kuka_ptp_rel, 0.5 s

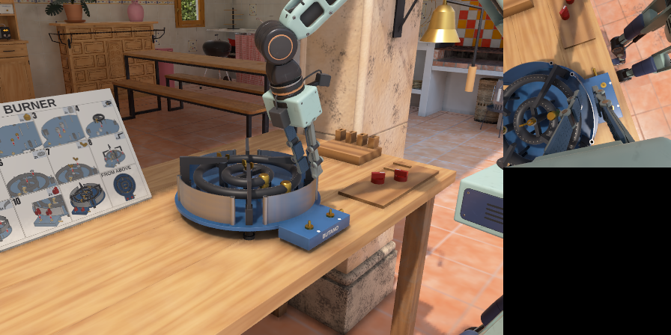R joints -30 32 17 103 -28 65 -33, 393 227 144, 2 -38 -93, -100 -8 1, 26. Torso joints 379. Base. Camera -223 879 462, 73 -59 -34, -63 -78 0

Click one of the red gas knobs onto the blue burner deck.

PTP_REL {A1 19.33, A2 -10.04, A3 -5.15, A4 11.96, A5 8.52, A6 -11.68, A7 -8.17}
